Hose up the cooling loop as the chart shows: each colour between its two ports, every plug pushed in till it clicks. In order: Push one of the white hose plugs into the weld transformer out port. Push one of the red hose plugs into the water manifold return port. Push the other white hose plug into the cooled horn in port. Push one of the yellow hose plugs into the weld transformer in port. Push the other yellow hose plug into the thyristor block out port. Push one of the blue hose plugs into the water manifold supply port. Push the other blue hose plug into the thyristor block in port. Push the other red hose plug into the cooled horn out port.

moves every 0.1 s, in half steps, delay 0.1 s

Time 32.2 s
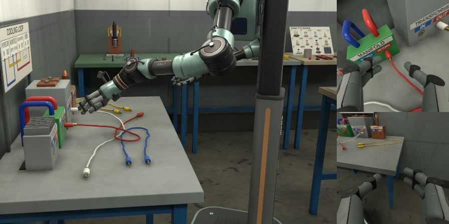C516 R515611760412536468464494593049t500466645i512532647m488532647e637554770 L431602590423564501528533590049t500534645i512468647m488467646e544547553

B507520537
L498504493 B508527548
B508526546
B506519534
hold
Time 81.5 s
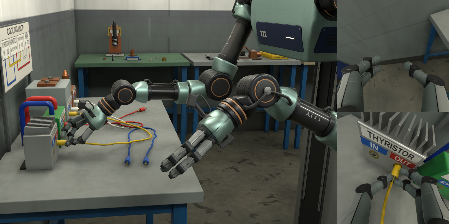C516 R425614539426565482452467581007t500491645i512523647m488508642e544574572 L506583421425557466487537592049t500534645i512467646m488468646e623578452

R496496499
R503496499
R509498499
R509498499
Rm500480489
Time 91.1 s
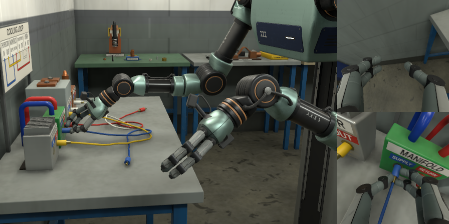C516 R421614569425565489458467585006t500493644i512523647m488510643e542573593 L506583421425557466487537592049t500534645i512467646m488468646e623578452

R503498499
R509498499
hold
hold
hold
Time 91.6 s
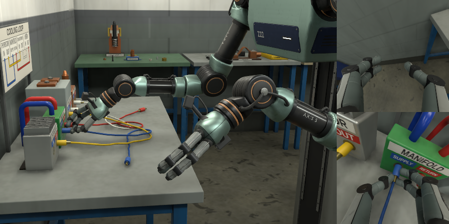C516 R422614569424564488458466584005t500495644i512523647m488511644e544574594 L505584421425557466487537592049t500534645i512467646m488468646e622578452

Rt500479502i500499500m500512503
R503498499t500469501i500508500m500524503
R501498498t500463500i500510500m500530502
R500496500t500482500i500509500m500519501
R510488502t500497500m500504500
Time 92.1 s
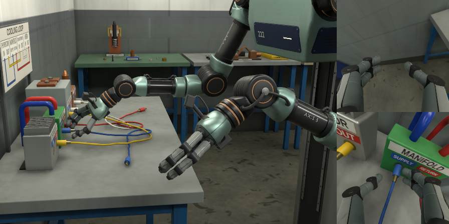C516 R422614569424564488459466585051t500464645i512530647m488534647e544574594 L505584421425557466487537592049t500534645i512467646m488468646e623578452

R525476503t500505501m500497500
R549456502500494500500t500504500m500496500
R568444497500484500500
R581454480499464502500t500501500
R584476462499444502500
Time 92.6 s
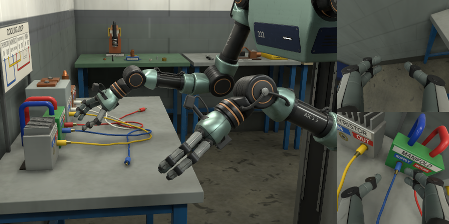C516 R433605568425564483452466581050t500466645i512533647m488533647e551575600 L505584421425557467487537592049t500534645i512467646m488468646e623578452

R585496448499428502500
R582504440497420503500
R583506438497416503500
R584506434497412501500
R587510433496410500500
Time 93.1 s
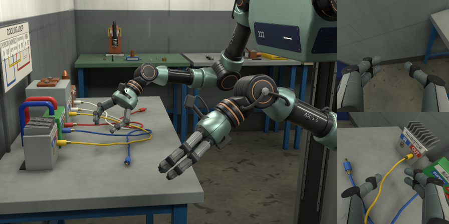C516 R455605553450562440413465536049t500466646i512533647m488533647e559573614 L505584421425557466487537592049t500534645i512467646m488468646e623578452

R586516431496410500500
R573528441496422500500
R555538453496440500500
R535534471496464499500
R515520489498486499500
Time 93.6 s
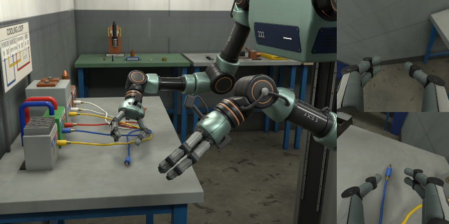C516 R474612538497560420409465477049t500466646i512533647m488533647e553574606 L505584421425557466487537592049t500534645i512467646m488468646e623578452

R507510498
hold
hold
R500498500
hold
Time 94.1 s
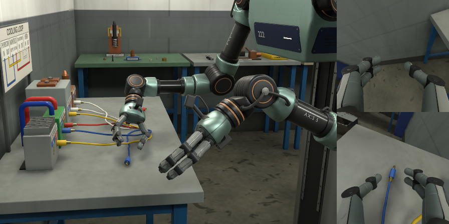C516 R475614537500560420410465474049t500466646i512533647m488533647e552575603 L505584421425557466487537592049t500534645i512467646m488468646e623578452

hold
R502510494t500509500i500491500m500491500
R500524489t500512500i500488500m500487500
R500536485t500512500i500488500m500487500
R498538484502498501500t500505499i500496499m500496499
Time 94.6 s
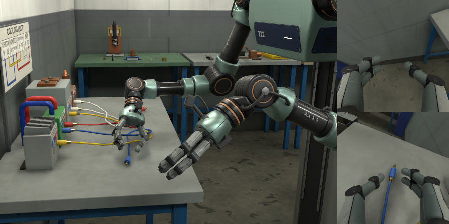C516 R475618536500560420410465474032t500475646i512525647m488524647e552575601 L505584421425557466487537592049t500534645i512467646m488468646e623578452

R500534489t500515495i500489497m500489496
R501526496t500504499i500497499m500496499
R502516501t500509497i500492498m500491498
R502510501t500493503i500502502m500503502
Rt500491504
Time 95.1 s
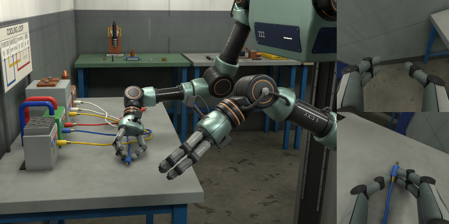C516 R475624534501560420410465473010t500488642i512515645m488514645e551576597 L506583421425557466487537592049t500534645i512467646m488468646e623578452

R499508502t500488505m500505502
Rt500487505
Rt500486505i500501500m500501500
Rt500497502i500505500m500491500
Rt500499502m500479491
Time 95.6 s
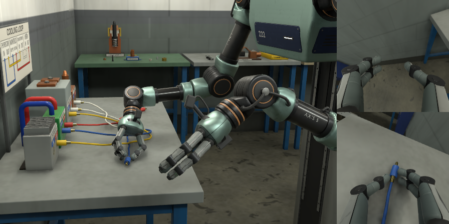C516 R474624534501560420410465473016t500485644i512519647m488519647e550576597 L506584421425557466487537592049t500534645i512467646m488468646e623578452

Rt500519494m500479491
Rm500481490
Rm500480489
Rt500514494m500480488
hold
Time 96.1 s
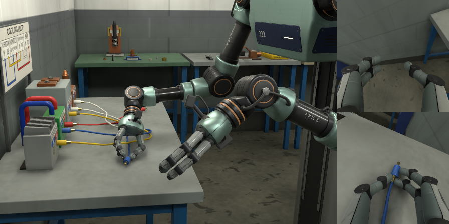C516 R474624534500560420411464473007t500491644i512523647m488508643e550576597 L506584421425557466487537592049t500534645i512467646m488468646e623578452

hold
Rm500480489
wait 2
R501496503
R501476503
R502440501
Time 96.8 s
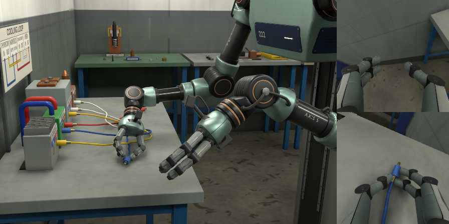C516 R474624534500560420411465473007t500492644i512523647m488509643e551576597 L506584421425557466487537592049t500534645i512467646m488468646e623578452

R502412501
R504420500
R504450500
R503478499
R500492500
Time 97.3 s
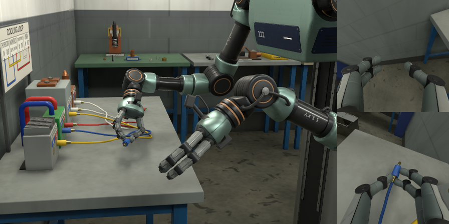C516 R474608534500560420410465473007t500492644i512523647m488509643e551575601 L506583421425557466487537592049t500534645i512467646m488468646e623578452

hold
hold
B500500501
B501497510
B503492526
